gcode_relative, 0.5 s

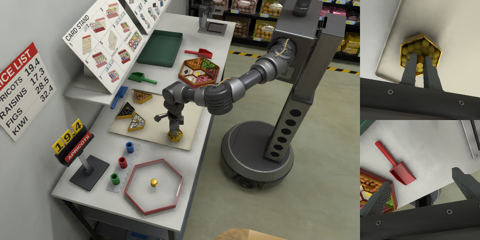R 589 -241 204, 0 0 -100, -17 -98 0, 110. L 442 561 50, 0 0 -100, 41 -91 0, 13. Base. Camera 69 1313 1186, 26 -57 -78, -91 -41 -1

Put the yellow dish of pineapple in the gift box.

T2 G91 G1 X0.3 Y-1.0 Z14.9 A0.0 B0.0 C0.0 S0.0
